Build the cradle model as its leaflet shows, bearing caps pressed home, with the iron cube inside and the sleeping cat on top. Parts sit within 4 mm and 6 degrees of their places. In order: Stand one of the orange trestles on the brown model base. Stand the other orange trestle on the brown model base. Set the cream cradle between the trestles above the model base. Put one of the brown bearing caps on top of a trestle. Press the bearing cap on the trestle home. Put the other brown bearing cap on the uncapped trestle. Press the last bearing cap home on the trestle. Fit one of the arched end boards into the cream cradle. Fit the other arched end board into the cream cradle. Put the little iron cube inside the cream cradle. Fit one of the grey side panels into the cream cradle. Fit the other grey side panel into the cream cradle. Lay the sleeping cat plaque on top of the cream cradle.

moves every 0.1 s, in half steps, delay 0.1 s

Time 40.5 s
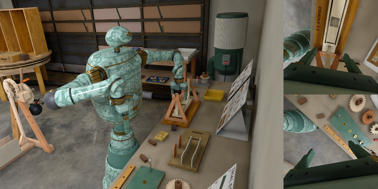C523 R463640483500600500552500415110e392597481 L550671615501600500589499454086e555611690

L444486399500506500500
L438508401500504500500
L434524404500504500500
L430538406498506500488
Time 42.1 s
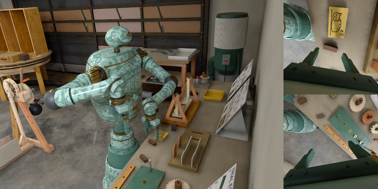C523 R463640483500600500552500415110e391597481 L498700545500600501570500429074e537634606

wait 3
L500500500
hold
L500500500
L500502500
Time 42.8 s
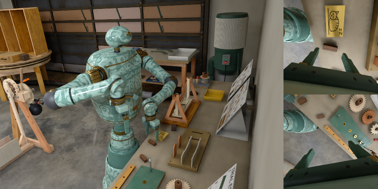C523 R463640483500600500552500415110e391597481 L498700545500600500566500425074e537635606

hold
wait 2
L500498500
Le508468490
Le514444480
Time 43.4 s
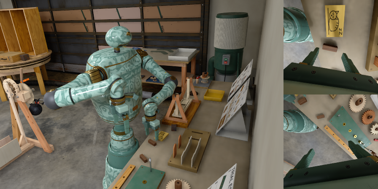C523 R463640483500600500552500415110e391597481 L498700545500600500566500425074e537635606

Le511436478
Le505442478
hold
L502498502
